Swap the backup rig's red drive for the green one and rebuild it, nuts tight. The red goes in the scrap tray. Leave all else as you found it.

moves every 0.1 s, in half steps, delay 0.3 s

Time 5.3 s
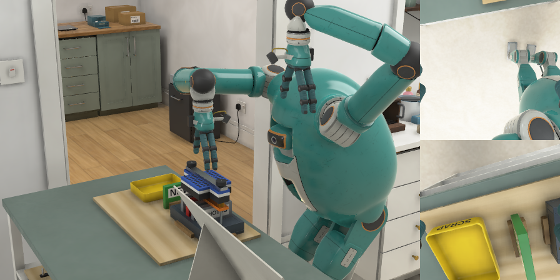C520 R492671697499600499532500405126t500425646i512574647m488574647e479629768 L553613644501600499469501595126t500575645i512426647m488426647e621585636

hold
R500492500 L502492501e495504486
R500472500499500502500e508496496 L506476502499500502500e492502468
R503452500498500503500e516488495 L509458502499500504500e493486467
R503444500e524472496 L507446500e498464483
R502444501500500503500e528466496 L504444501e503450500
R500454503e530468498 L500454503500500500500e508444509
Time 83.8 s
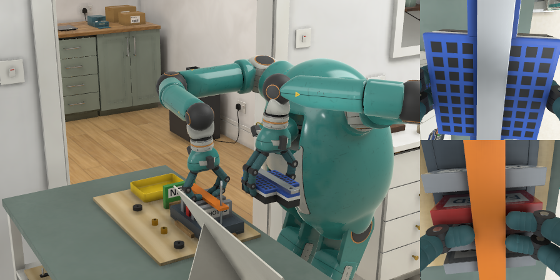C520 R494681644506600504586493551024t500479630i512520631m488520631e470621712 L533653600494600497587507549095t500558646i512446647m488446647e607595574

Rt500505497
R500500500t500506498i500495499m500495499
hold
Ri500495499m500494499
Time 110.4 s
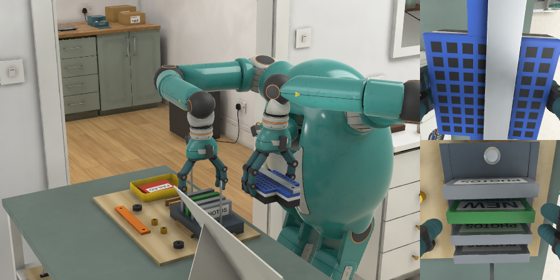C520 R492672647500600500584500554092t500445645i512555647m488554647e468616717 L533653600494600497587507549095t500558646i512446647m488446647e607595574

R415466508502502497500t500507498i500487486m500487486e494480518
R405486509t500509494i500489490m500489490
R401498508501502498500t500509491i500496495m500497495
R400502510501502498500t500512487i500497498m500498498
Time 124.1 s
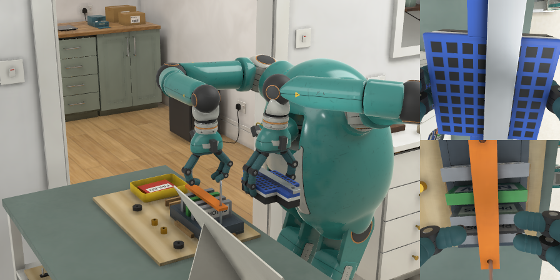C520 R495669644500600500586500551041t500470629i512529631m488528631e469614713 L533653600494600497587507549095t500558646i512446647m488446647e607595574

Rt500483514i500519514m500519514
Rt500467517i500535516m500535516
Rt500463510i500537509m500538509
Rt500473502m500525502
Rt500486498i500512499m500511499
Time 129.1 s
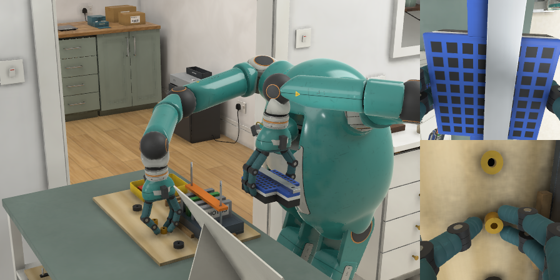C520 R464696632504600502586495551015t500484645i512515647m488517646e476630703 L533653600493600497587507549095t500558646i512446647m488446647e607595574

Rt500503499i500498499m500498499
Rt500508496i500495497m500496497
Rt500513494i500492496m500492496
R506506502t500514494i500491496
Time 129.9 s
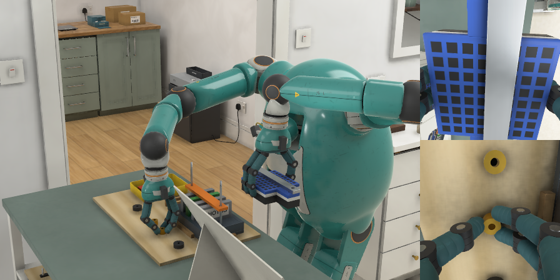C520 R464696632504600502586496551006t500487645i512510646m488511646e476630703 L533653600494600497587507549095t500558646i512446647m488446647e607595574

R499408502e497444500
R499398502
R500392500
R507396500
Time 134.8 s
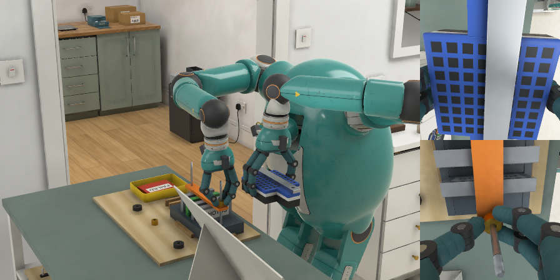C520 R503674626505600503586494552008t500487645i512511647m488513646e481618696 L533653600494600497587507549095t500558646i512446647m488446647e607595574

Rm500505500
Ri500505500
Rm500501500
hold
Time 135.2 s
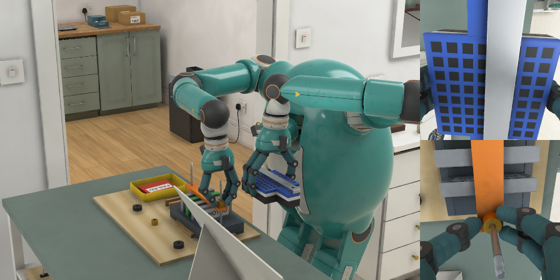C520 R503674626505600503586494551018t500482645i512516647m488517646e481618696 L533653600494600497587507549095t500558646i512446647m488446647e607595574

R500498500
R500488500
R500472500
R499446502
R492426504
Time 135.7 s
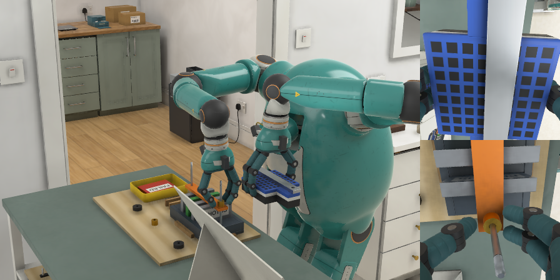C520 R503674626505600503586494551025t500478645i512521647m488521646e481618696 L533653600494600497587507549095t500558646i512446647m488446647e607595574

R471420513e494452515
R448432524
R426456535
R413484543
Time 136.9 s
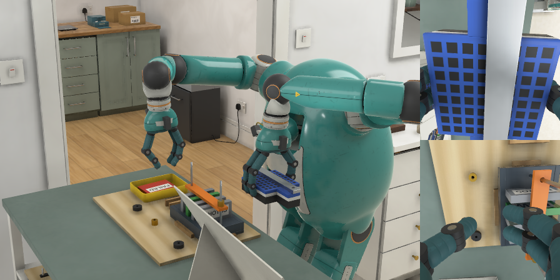C520 R467653644505600503586494551025t500478645i512521647m488521646e469608715 L533653600494600497587507549095t500558646i512446647m488446647e607595574

R496594502
R500586500
R503562500
R503538500e499514502
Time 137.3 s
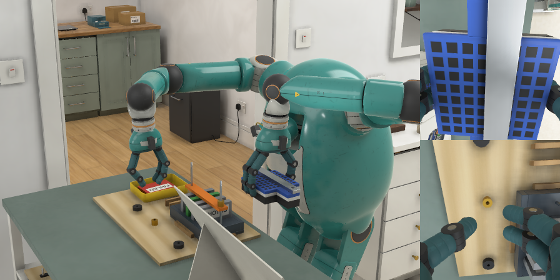C520 R456668649505600503586494552025t500478645i512521647m488521646e466616719 L533653600494600497587507549095t500558646i512446647m488446647e607595574

R500516500
hold
hold
hold
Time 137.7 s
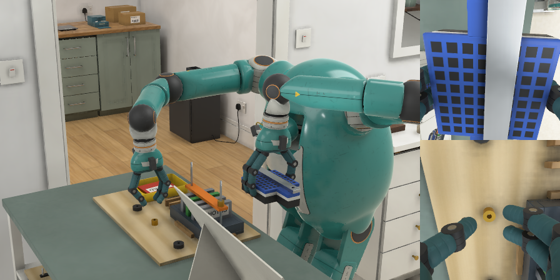C520 R456683649505600503585494552025t500478645i512521647m488521646e466623720 L533653600493600497587507549095t500558646i512446647m488446647e607595574

R501508498
R502516497
R505530493
R505540489500502500500
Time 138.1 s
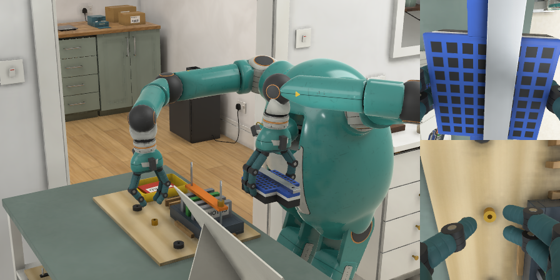C520 R456683649505600503586495552025t500478645i512521647m488521646e466623720 L533653600493600497587507549095t500558646i512446647m488446647e607595574

R507548487
R507546487t500504500i500496500m500497500
R504532491t500505500i500495500m500496500
R503520495i500495500m500496500
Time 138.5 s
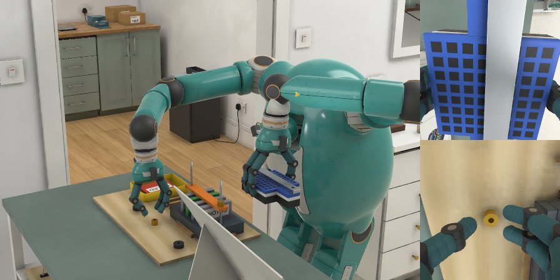C520 R457689647505600503586494551025t500478645i512521647m488521646e467627718 L533653600494600497587507549095t500558646i512446647m488446647e607595574

Rt500505500i500495500m500496500
R502506501t500504500i500495500m500496500
Rt500504500i500495500m500496500
Rt500505500i500495500m500496500
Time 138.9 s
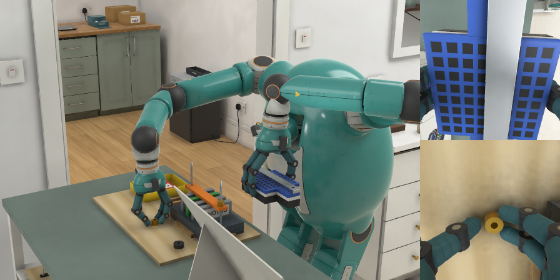C520 R457696645504600503586495551016t500483645i512516647m488517646e468631716 L533653600493600497587507549095t500558646i512446647m488446647e607595574

Ri500495500m500496500
Rt500501500i500497500m500498500
Rt500505498i500497498m500497499
Rt500510495i500494496m500494497
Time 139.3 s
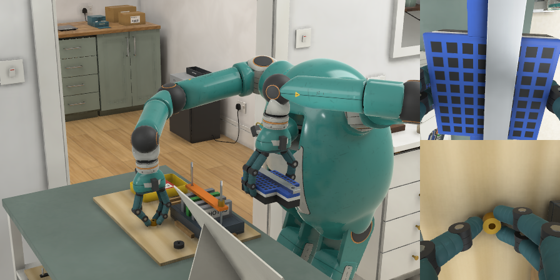C520 R457696645504600502586495551010t500485646i512511647m488513646e468631716 L533653600494600497587507549095t500558646i512446647m488446647e607595574

Rt500514494i500491496m500492496
Ri500493497
R503496502
R503482502
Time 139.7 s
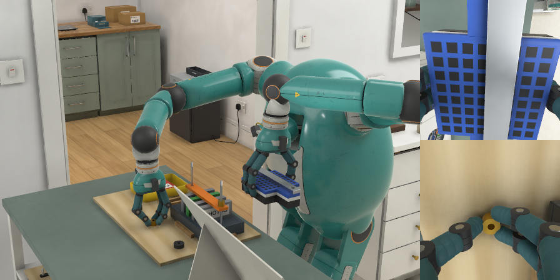C520 R457696645504600502586495551007t500486645i512509646m488511646e468631716 L533653600494600497587507549095t500558646i512446647m488446647e607595574

R500458500i500493497
R500438500i500492497m500492497
R500420500e496452502
R500408500e497444500
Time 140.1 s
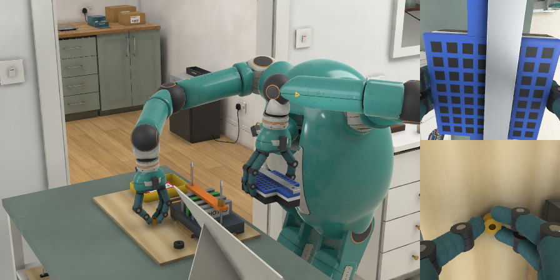C520 R458695645505600503586495551006t500487645i512509646m488512646e468630716 L533653600494600497587507549095t500558646i512446647m488446647e607595574

R499402502e501446498
R500402503e504450498
R508404506e503450502
R521412512e501454508
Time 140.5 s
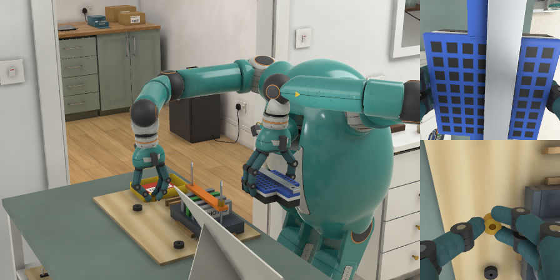C520 R458678645505600503586495551006t500487645i512509646m488512646e467621716 L533653600494600497587507549095t500558646i512446647m488446647e607595574

R543428526e493464524
R564448538e488474538
R575474546e484488543
R580490547e485494541
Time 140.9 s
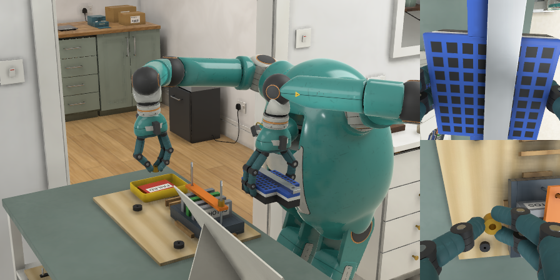C520 R460657646505600502586495551006t500487645i512509646m488512646e468610717 L533653600494600497587507549095t500558646i512446647m488446647e607595574

R569506542
R554514531
R533518519
R513520507
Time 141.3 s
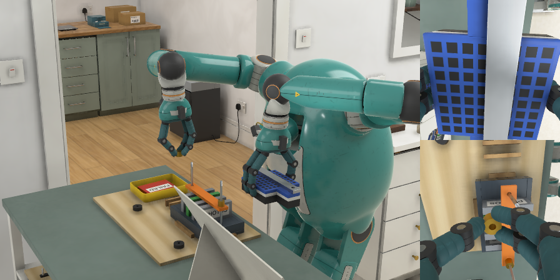C520 R477650657505600502586495551006t500487645i512509646m488512646e465606726 L533653600494600497587507549095t500558646i512446647m488446647e607595574

R502514501500498500500
hold
hold
hold
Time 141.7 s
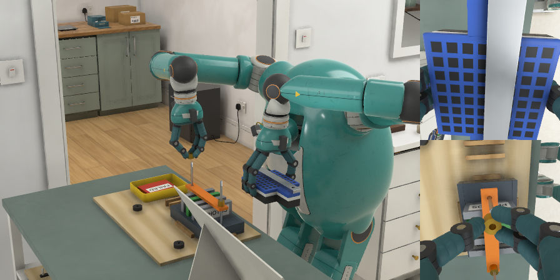C520 R483654660505600503586494551006t500487645i512509646m488512646e463608729 L533653600493600497587507549095t500558646i512446647m488446647e607595574

R500502500
R502506501
R503510502
R503512502
R502512501
R500512500
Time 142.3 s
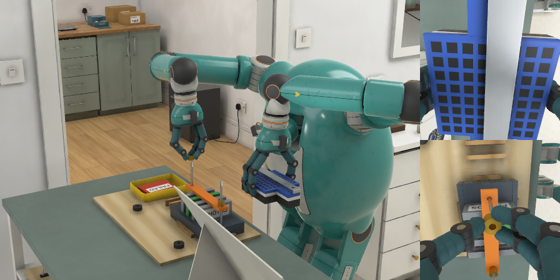C520 R483655660505600503586494551006t500487645i512509646m488512646e463609729 L533653600494600497587507549095t500558646i512446647m488446647e607595574

R500512500
R500510500
R500510500
R500512500
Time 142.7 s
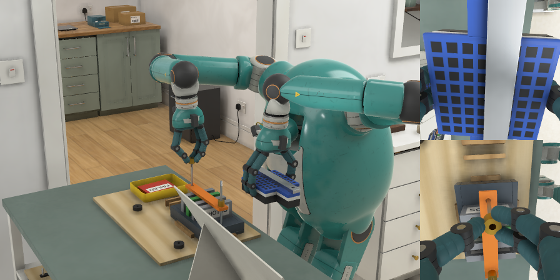C520 R484657660505600503586494551006t500487645i512509646m488512646e463610730 L533653600494600497587507549095t500558646i512446647m488446647e607595574

R500512500
R500508500
R500504500
hold
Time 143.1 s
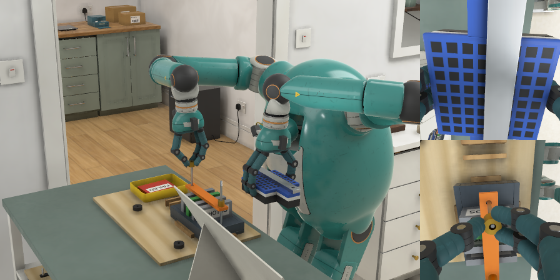C520 R484660660505600503586494551006t500487645i512509646m488512646e463612730 L533653600494600497587507549095t500558646i512446647m488446647e607595574

hold
R500506500
R500514500
R500528500
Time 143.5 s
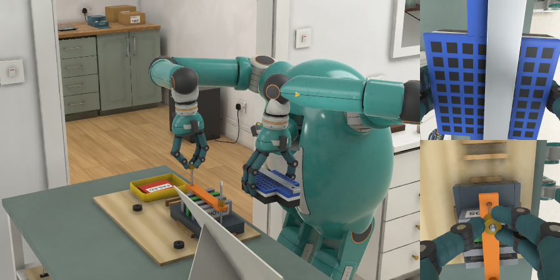C520 R484661660505600503586494551006t500487645i512509646m488512646e463612730 L533653600494600497587507549095t500558646i512446647m488446647e607595574

R502538501
R502542501
R500538500
R500528500
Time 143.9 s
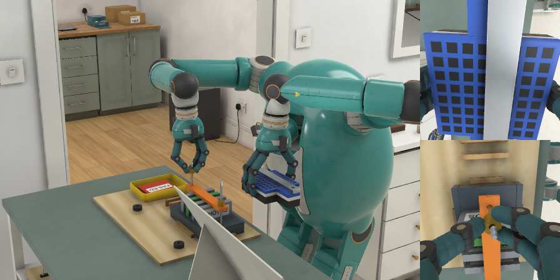C520 R484666660505600503586494552006t500487645i512509646m488512646e462614730 L533653600494600497587507549095t500558646i512446647m488446647e607595574

R500518500t500508497i500494498m500493498
R500510500t500503499i500498499m500498499
R500506500t500499500i500501500m500501500
Rt500498500i500502500m500502500
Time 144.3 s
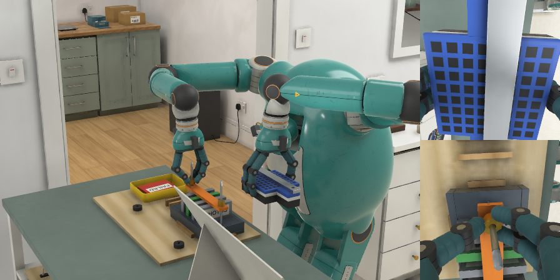C520 R484673660505600503586494552006t500487645i512509646m488512646e462619730 L533653600494600497587507549095t500558646i512446647m488446647e607595574

Rt500497500i500503500m500503500
Rt500496500i500504500m500504500
Rt500493500i500509500m500507500
Rt500495500
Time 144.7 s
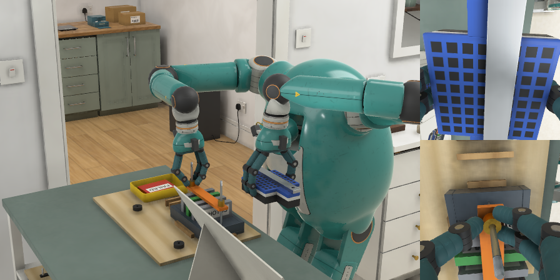C520 R484674660505600503586494552010t500485645i512511646m488513646e462620730 L533653600494600497587507549095t500558646i512446647m488446647e607595574

hold
hold
hold
R500498500t500497500i500503500m500502500
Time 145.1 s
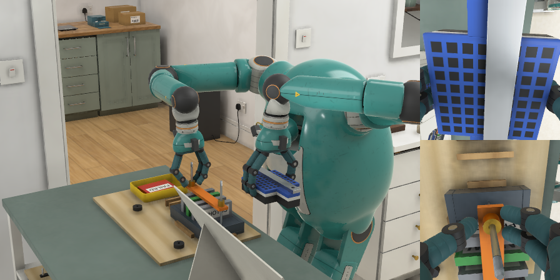C520 R484674660505600503586494552022t500479645i512518646m488519646e462620730 L533653600494600497587507549095t500558646i512446647m488446647e607595574

R500490500e502488501
R499476502e500480503
R495458511e499474512 L497498505
R488444521 L493500510
R475434539499500502500 L484498518
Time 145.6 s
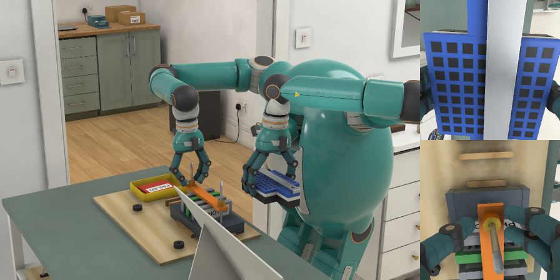C520 R484672660505600503586495552029t500476645i512523646m488522646e462619730 L533653600493600497587507549095t500558646i512446647m488446647e607595574

R466438554498500503500 L476498527
R463438562498500503500 L466498537
R463438562498500503500 L460498545
R467444557499500504500 L456498552
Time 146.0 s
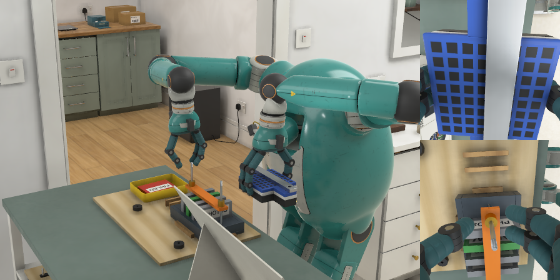C520 R481662665504600502586495551030t500476645i512523646m488523646e461612735 L531653602494600497587507549095t500558646i512446647m488446647e604595574

R472452549 L453498555
R480466535499500502500e504478535 L451500556
R488480521 L451498556
R493490510 L452498557e430492526
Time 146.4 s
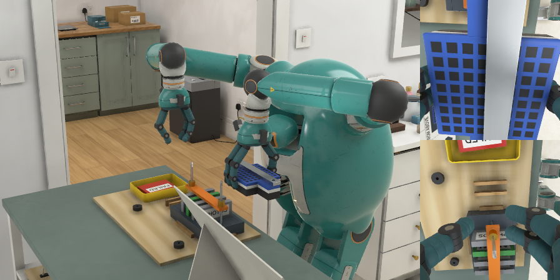C520 R472647679501600500586499551030t500476645i512523646m488523646e461606749 L521653613494600497587507549095t500558646i512446647m488446647e591594575

L451498556e430492529
L450498556e432494533
L453500555e434498534
L453496552e442496537
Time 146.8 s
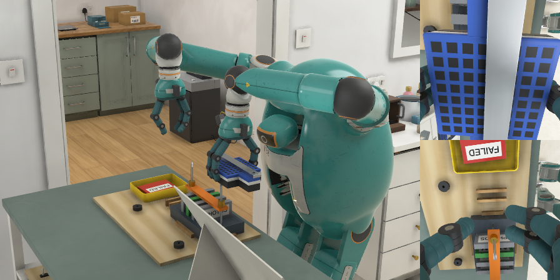C520 R470643683501600499586500551030t500476645i512523646m488523646e461603755 L512653624494600497587507549095t500558646i512446647m488446647e575594579

L459502547e446500535
L465498539
L474500530
L483496520
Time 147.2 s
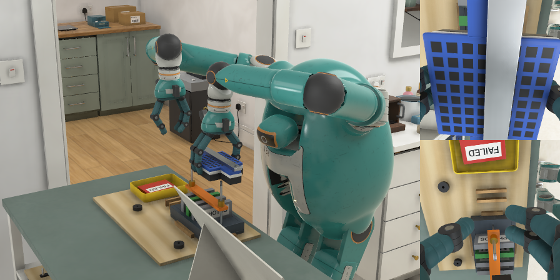C520 R470643684501600500586500551030t500476645i512523646m488523646e461603755 L500654637494600497587507549095t500558646i512446647m488446647e560593586

L491498513
hold
hold
hold
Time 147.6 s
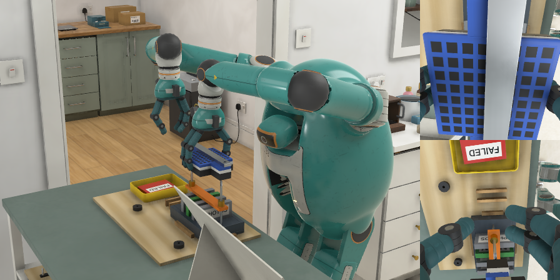C520 R470643683501600500586500551030t500476645i512523646m488523646e461603755 L495654643494600497587507549095t500558646i512446647m488446647e553593592

L498496499502500497500
L498494499504500491500
L500494500508500486500
L497492500511500481500
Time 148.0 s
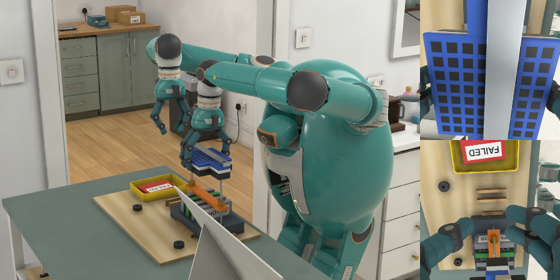C520 R470643683501600500586500551030t500476645i512523646m488523646e461603755 L494654643493600497587507549095t500558646i512446647m488446647e552593592

L497490500513502475500
L497490500514502473500
L497490500513500475500
L497492498511500478500
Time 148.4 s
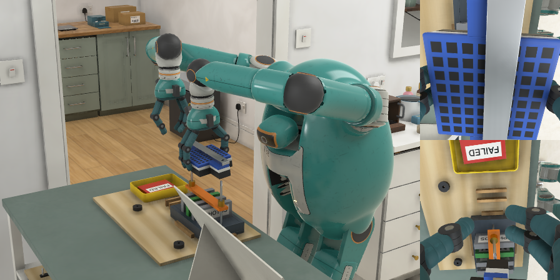C520 R470643683501600500586500551030t500476645i512523646m488523646e461603755 L494652643506600504587493549095t500558646i512446647m488446647e550595593

L498494499509500484500
L500496500505500489500
L500496500
hold
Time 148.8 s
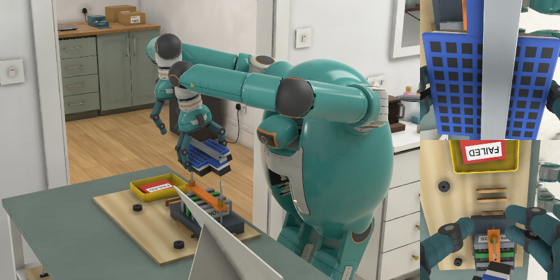C520 R470643683501600500586500551030t500476645i512523646m488523646e461603755 L494651643524596514584473547095t500558646i512446647m488446647e545598597

hold
hold
hold
hold
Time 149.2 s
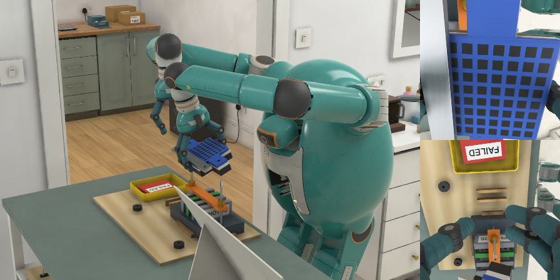C520 R470643683501600500586500551030t500476645i512523646m488523646e461603755 L494651643527595515583469546095t500558646i512445646m488446646e544599598

L500500500499500504500
L500500500496500509500
L503502500492500514500
L504504501489500519500
L503506502487500525500e521478488
L502506501486500527500
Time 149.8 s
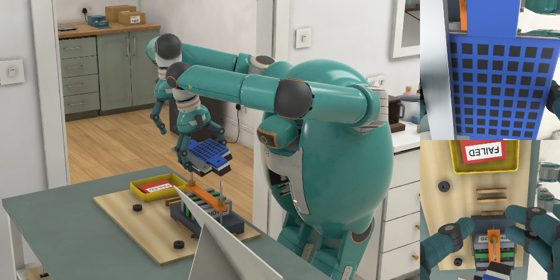C520 R470643683501600500586500551030t500476645i512523646m488523646e461603755 L494651643524596514584472547095t500558646i512445646m488446646e545598597

L503506502487500525500
L503506502488498521500
L503504500491498516500
L500502500495500511500
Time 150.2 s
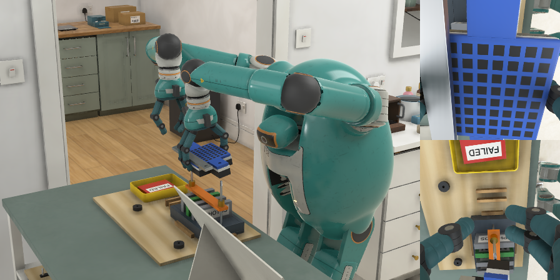C520 R470643683501600500586500551030t500476645i512523646m488523646e461603755 L494652643507600504587492548095t500558646i512445646m488446646e549595594

L500500500
hold
hold
hold
